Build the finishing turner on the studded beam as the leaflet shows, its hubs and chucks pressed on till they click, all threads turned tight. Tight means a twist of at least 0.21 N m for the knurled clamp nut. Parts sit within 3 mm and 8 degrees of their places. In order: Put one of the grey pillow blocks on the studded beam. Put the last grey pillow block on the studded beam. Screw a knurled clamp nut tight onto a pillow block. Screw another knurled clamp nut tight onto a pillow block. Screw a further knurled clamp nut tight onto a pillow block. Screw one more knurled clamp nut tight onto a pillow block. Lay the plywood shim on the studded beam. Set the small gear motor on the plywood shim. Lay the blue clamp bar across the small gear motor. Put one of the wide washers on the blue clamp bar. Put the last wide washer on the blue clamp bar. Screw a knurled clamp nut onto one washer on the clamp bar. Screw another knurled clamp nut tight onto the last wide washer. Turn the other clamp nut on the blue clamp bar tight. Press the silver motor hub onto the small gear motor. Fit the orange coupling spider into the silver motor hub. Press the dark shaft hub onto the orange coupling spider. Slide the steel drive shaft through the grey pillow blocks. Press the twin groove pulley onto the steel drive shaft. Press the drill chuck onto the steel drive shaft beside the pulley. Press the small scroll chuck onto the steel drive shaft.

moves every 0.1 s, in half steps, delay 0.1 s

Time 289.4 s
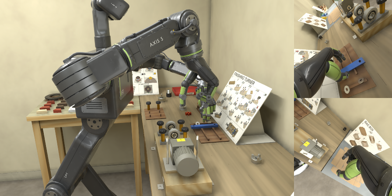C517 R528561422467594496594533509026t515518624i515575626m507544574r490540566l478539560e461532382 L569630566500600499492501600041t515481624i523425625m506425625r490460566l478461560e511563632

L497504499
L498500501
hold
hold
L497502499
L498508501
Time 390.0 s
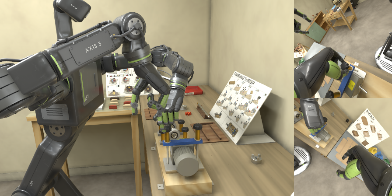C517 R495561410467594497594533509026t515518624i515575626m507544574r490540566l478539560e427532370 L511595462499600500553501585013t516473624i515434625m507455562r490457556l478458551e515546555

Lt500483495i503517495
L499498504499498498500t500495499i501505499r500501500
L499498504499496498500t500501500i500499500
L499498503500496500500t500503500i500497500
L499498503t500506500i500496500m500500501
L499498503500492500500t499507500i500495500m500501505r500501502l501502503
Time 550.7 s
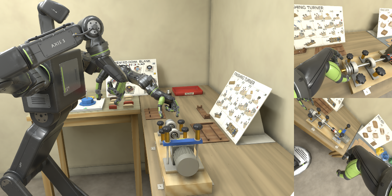C517 R465561447467594497594533508026t515518624i515575626m507544574r490540566l478539560e397532408 L522615547504577436400500493040t515491625i514416625m506457573r490459563l478460557e459582643

L498498501l500500502
Lr500501501
Lt500501500i501499500r500501501
L497496499504500499500r500501501l501500501
L499494496508500500500i500499500
L498490488515500502500
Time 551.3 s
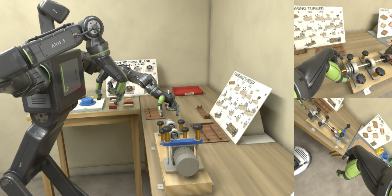C517 R465562447467594497594533508026t515518624i515575626m507544574r490540566l478539560e397532408 L522615546504578437400500493040t515491625i515415625m506457574r490460566l478461559e459582643

L498490482522500504500
L499492477526500502500e539488458
L500494479525500500500e537486459
L498496486519500500500
L498498494513500500500
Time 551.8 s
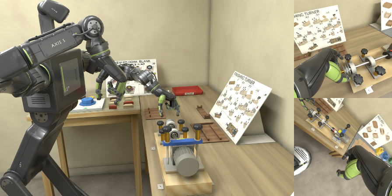C517 R465561447467594497594533508026t515518624i515575626m507544574r490540566l478539560e397532408 L522614542503589454400500493041t515492625i515415625m506457574r490460566l479461560e468579634

hold
L498498501
hold
hold
L498508501
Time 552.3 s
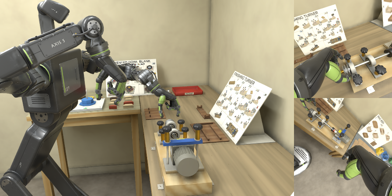C517 R465562447467594497594533508026t515518624i515575626m507544574r490540566l478539560e397532408 L522614541503591459400500493041t515492625i515415625m506457574r490460566l479461560e470579632

L498520501
L499530503
L499534503
L496534501
L496526501
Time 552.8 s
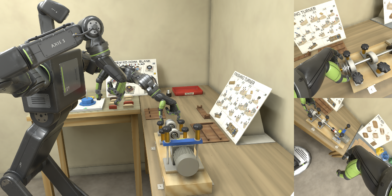C517 R465562447467594497594533508026t515518624i515575626m507544574r490540566l478539560e397532408 L522621541502591459400500493041t515492625i515415625m506457574r490460566l479461560e469582632

L499518503
L499510503
L498504501
hold
hold
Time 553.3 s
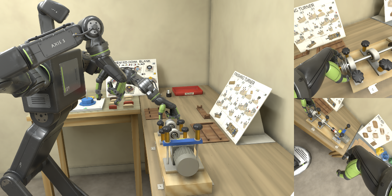C517 R465562447467594497594533508026t515518624i515575626m507544574r490540566l478539560e397532408 L522625541503591459400500493041t515492625i515415625m506457574r490460566l479461560e468584631

Lt500495500i500506500
Lt500489500i500512500
Lt500489500i500512500
Lt500490500i500512500
Lt500501500i501503500
Lt500496499i501507499m500500499r500500499l500500498
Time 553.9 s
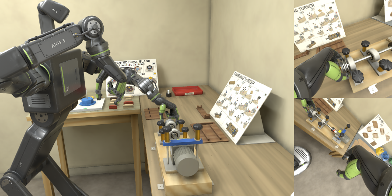C517 R465562447467594497594533508026t515518624i515575626m507544574r490540566l478539560e397532408 L522625541503591459400500493029t515484625i514423626m506457574r490460566l479461560e468584631

Lt501491498i502511498m500500497r500500497
Lt501489498l501500497
Lt501487498i501513498m500500497r500500497
Lm500500497r500500497l501500498
Lm500500497r500500497l500500498
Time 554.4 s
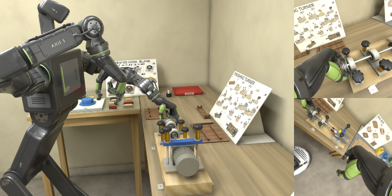C517 R465562447467594497594533508026t515518624i515575626m507544574r490540566l478539560e397532408 L522625541503591459400500493028t515484624i515424626m506457569r490460562l479461556e468584631

Lm500500497r500500497l500500498
L498498501
Lm500500497r500499497l500499498
hold
L497496499
Lm500499498r499499499l500499498
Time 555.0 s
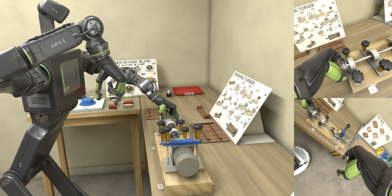C517 R465562447467594497594533508026t515518624i515575626m507544574r490540566l478539560e397532408 L522625541503591459400500493028t515484624i515424626m506457565r491459558l479460553e468584631

hold
L498498501
Lm500499499r500499499l500499499
hold
Lt500491499i501510498
L499498503t500497500i500503500l500501500
Lt500501500i500499500m500501501r500501501
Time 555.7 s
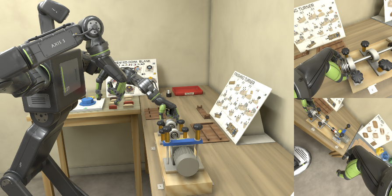C517 R465562447467594497594533508026t515518624i515575626m507544574r490540566l478539560e397532408 L522625541503591459400500493030t515484624i515424625m506455562r490458556l478458551e468584631

Lt500503500i500497500
L499496503t500505500i500495500
L499490503t500507500i500492500m500501505r500500503l501502502
L497482505t500504500i500494500m500501507r500501504l501502505
L497466511i500498500m500501507r500499505
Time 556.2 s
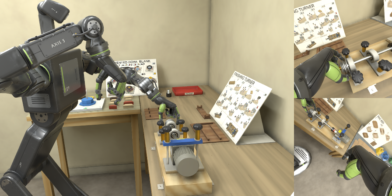C517 R465562447467594497594533508026t515518624i515575626m507544574r490540566l478539560e397532408 L522624541503591459400500493039t515491624i514416626m506457566r490459558l478460552e468584631

L498452515m500500506r500500505
L498456513m500499504r500500504l500500502e506474511
L497468509r500501503
L498482507i501500500l500500502
L499492503r500500501
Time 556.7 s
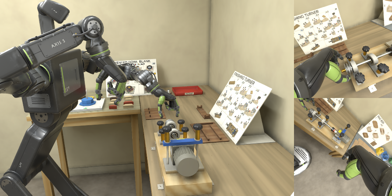C517 R465562447467594497594533508026t515518624i515575626m507544574r490540566l478539560e397532408 L521614544503591459400500493040t515491624i514416626m506456574r490460565l478461557e469579634

Ll501500502
hold
L499498503
L504494513502502499500t500495500i500504500
L511490528506504500500t500498500i500502500
L520486550511510501500t500496500i500504500
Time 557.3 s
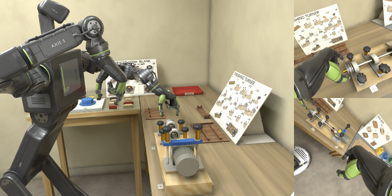C517 R465562447467594497594533508026t515518624i515575626m507544574r490540566l478539560e397532408 L522614545502592460400500494037t515489624i515418626m506456574r490460566l479461559e468578635

L528484571517516501500t500501500i500499500
L534486582523520499500t500501500
L537490585525524499500t500501500
L538494587524524497500
L538494587523522495500
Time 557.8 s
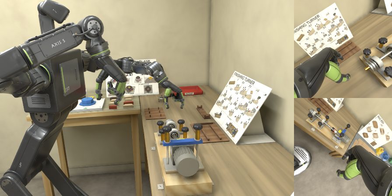C517 R465561447467594497594533508026t515518624i515575626m507544574r490540566l478539560e397532408 L532611568497598480401500514037t515489624i515417626m506456574r490460566l479461559e464569644

L535496585523522495500e489476518
L535496583523522495500e490476516
L534496582523522493500
L533498580525522492500
L534500582524522490500
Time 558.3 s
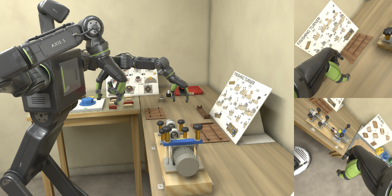C517 R465561447467594497594533508026t515518624i515575626m507544574r490540566l478539560e397532408 L541611590500600500405500532037t515489624i515417626m506456574r490460566l479461559e461565648

L533502584522522489500
L533502584522522489500
L533502586524524488500
L533504586523524486500
L533508586521522485500
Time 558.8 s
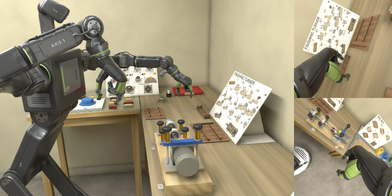C517 R465561447467594497594533508026t515518624i515575626m507544574r490540566l478539560e396532408 L552611614513597520415500552037t515489624i515417626m506456574r490460566l479461559e458563651

L530512583519522486500
L528512575517520486500
L519512555512512490500
L513510534506506494500
L505504515503504497500
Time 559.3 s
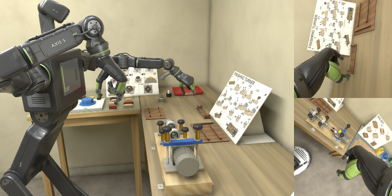C517 R465561448467594497594533508026t515518624i515575626m507544574r490540566l478539560e397532408 L560615633527592530424501565037t515489624i515417626m506456574r490460566l479461559e457565652

hold
hold
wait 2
L497498499
L497498497
hold
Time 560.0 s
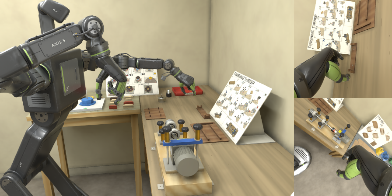C517 R465561447467594497594533508026t515518624i515575626m507544574r490540566l478539560e397532408 L561616634528591530425501566037t515489624i515417626m506456574r490460566l479461559e457565651

hold
hold
B500503502
B500512510
B501524520
B501535529
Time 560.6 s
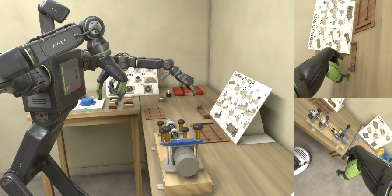C517 R466562449467594497594533510026t515518624i515575626m507544574r490540566l478539560e399532410 L560615637528591531424501565037t515489624i515417626m506456574r490460566l479461559e456565654

B501544536
B501551541
B501553543
B500553543
B500549540
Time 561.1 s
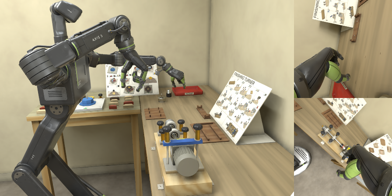C517 R483561487468594492592533522026t515518624i515575626m507544574r490540566l478539560e421532437 L550616686523591534416501554037t515489624i515417626m506456574r490460566l479461559e444565687

B501541534
B501531527
B500521518
hold
hold
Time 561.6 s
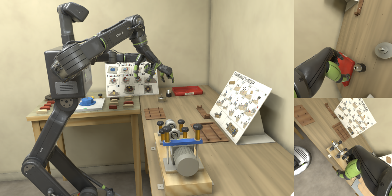C517 R492561520469594487588533533026t515518624i515575626m507544574r490540566l478539560e437533462 L535616725519591536410501544037t515489624i515417626m506456574r490460566l479461559e430565713

hold
hold
hold
hold
hold
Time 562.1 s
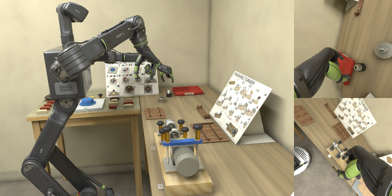C517 R492562518469594488588533533026t515518624i515575626m507544574r490540566l478539560e437532462 L535615723519591537410501544037t515489624i515417626m506456574r490460566l479461559e431565713

hold
hold
hold
L498498501
L499500503
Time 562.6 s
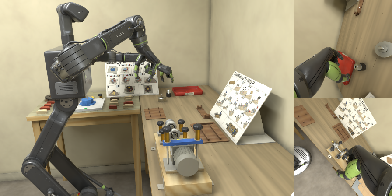C517 R492561518469594488588533533026t515518624i515575626m507544574r490540566l478539560e437532462 L535616724519591537410501544037t515489624i515417626m506456574r490460566l479461559e430565713

L499508504
L500518506
L500530508
L502540506
L499544504
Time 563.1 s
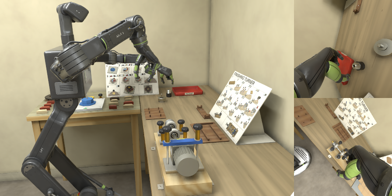C517 R492561518469594488588533533026t515518624i515575626m507544574r490540566l478539560e437532462 L535620726519591537410501544037t515489624i515417626m506456574r490460566l479461559e431567712

L499538504
L498526501
L498512501
L497504499
hold
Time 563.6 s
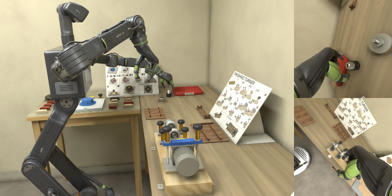C517 R492561518469594488588533533026t515518624i515575626m507544574r490540566l478539560e437532462 L536629727519591537410501544037t515489624i515417626m506456574r490460566l479461559e433571710

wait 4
L498496501
hold
hold
hold
L499502498
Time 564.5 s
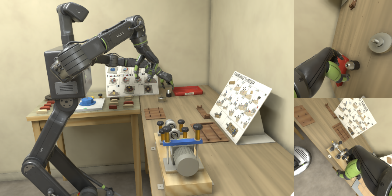C517 R492561518469594488588533533026t515518624i515575626m507544574r490540566l478539560e437532462 L536630727519591537410501544037t515489624i515417626m506456574r490460566l479461559e433571710

L499510496
L499524496
L501534496
L499536496
L497532499
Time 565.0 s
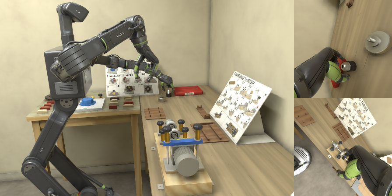C517 R492561518469594488588533533026t515518624i515575626m507544574r490540566l478539560e437532462 L536637726519591537410501544037t515489624i515417626m506456574r490460566l479461559e435575709

L499522498
L497512499
hold
L496506499500500500500m500500502
hold
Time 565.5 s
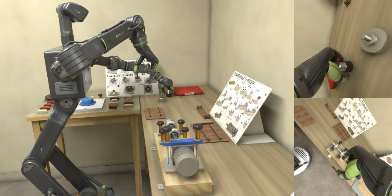C517 R492561518469594488588533533026t515518624i515575626m507544574r490540566l478539560e437532462 L536640726520591537410502543037t515489624i515417626m506456573r490460566l479461559e435576708

Lt500488500i500511500
Lm500500501
Lt500489500i500512500
Lt500501500
Lt500501500i500502500
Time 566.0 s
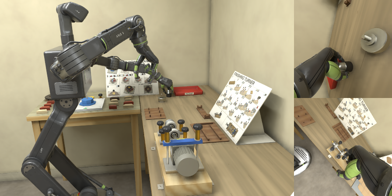C517 R492561518469594488588533533026t515518624i515575626m507544574r490540566l478539560e437532462 L537640726520591537410503543023t515481625i515429626m507456573r490460566l479461559e435576708

Lt501489498i501511497m499500500r500500499l500500499
Lt502477495i503521494m500500497r500500497l500500498
Lt503470491i504528490l500500497
L496502499m500500497r500500497
L496494499t503470491i504528490m500500497r500500497l501499498
L496482493499500503500m500500497l501499498
L496464480497498503500m500500497r500500497l501499498
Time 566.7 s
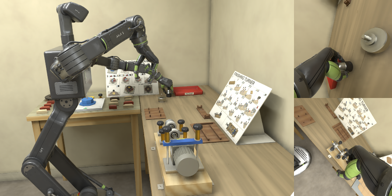C517 R492561518469594488588533533026t515518624i515575626m507544574r490540566l478539560e437532462 L536640726520591537410502543020t515479624i517431626m506456569r490460562l479461556e435576708

L496450461492496502500t503474493i500526491m500500497l500500498
L493446437485494505500t504471491i500529489m500500497r500500497l500500498e497474511
L491454419480492508500i500529489m500500497l500500498e500478506
L493464410476492512500m500499498r499499498l500499498e508486500
L492474408476492510500t505471491e510494497
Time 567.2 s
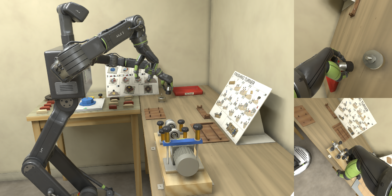C517 R492561518469594488588533533026t515518624i515575626m507544574r490540566l478539560e437532462 L535630713514595527408502539020t514479624i521431626m506456564r491460558l479460552e433571711

L493478404476492510500e511496494
L491482404476492510500t505471491r500499499l500499500
L491482404473492508500
L491484404473492508500
L490486407475492508500
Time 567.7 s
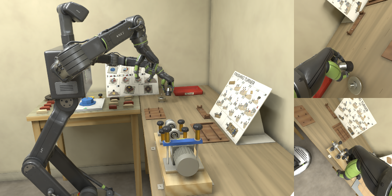C517 R492561518469594488588533533026t515518624i515575626m507544574r490540566l478539560e437532462 L532625684502600502405502531021t517479624i517431626m506455563r490458556l478458551e436571709

L490486407475492508500
L492488406475492508500
L492490406475492506500e519510486
L489490405475492506500e519508486
L489490405473490506500e518512484
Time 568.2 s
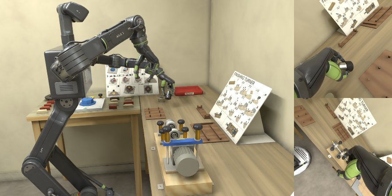C517 R492562518469594488588533533026t515518624i515575626m507544574r490540566l478539560e437532462 L530623660496598481403501524021t517479624i517431626m506455563r490458556l478458551e439573706

L489492405473490506500e519516481
L489494405474492504500
L488494403474492504500
L488494403472492505500
L490496407471492503500t502471491r500499499
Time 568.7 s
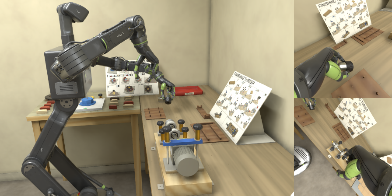C517 R492562518469594488588533533026t515518624i515575626m507544574r490540566l478539560e437532462 L527622629493589455401500515021t517479624i517431626m506455563r490458556l478458551e445579700

L490498407473492502500
L490496409473492502500
L488496409473490502500e516534464
L486500408473490502500e514538458
L488500407475492501500
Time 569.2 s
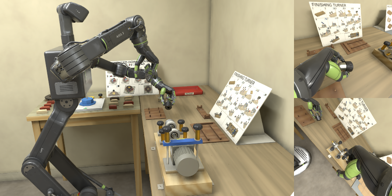C517 R492562518469594488588533533026t515518624i515575626m507544574r490540566l478539560e437532462 L526622606496576435400500507021t516479624i517431626m506455563r490457556l478458551e448587692

L487500406473492500500
L488502407473492500500
L488502407473492500500
L488502409475492500500
L488506414475490500500
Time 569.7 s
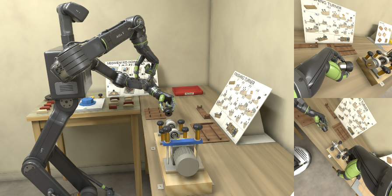C517 R492562518469594488588533533026t515518624i515575626m507544574r490540566l478539560e437532462 L523622576501555417400500499021t516479624i517431626m506455563r490457556l478458551e448606672

L489506424479492498500
L490506436483494499500e487534437
L494506454489496499500
L494506473
L496500489497498499500
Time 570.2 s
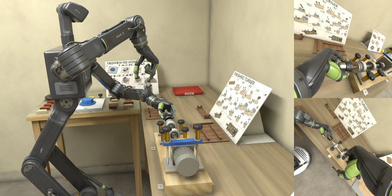C517 R492562518469594488588533533026t515518624i515575626m507544574r490540566l478539560e437532462 L522624559506543410400499494021t515479624i517431626m506455563r490457556l478458551e445614658

hold
hold
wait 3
L497496503
L497496505
hold
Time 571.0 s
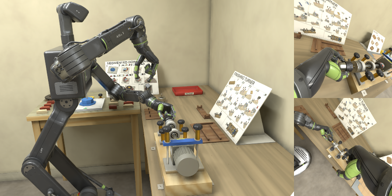C517 R492562518469594488588533533026t515518624i515575626m507544574r490540566l478539560e437532462 L521625557507542409400500493021t515479624i517431626m506455563r490457556l478458551e444615656

L497496503
hold
hold
L498498501498502501500t505471491
L500500500496502499500
L501500497496500499500
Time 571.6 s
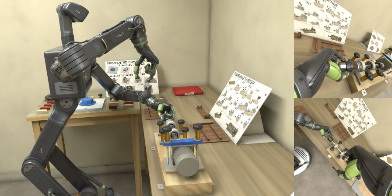C517 R492562518469594488588533533026t515518624i515575626m507544574r490540566l478539560e437532462 L521625557506541409400500493021t515479624i517431626m506455563r490457556l478458551e444615657

L498498494496500499500
L498496492
L498496492
L498494492
L498496494
